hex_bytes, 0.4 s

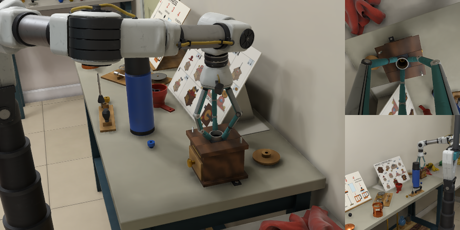R 94 613 1072, 0 100 0, -87 0 50, 34, tips 0 -23 198, 19 11 198, -21 12 198. Base. Camera 733, -2 46 89, 100 4 0

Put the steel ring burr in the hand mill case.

8048057EE800800800CD180074282F8DE8748466ED8A4867800800800
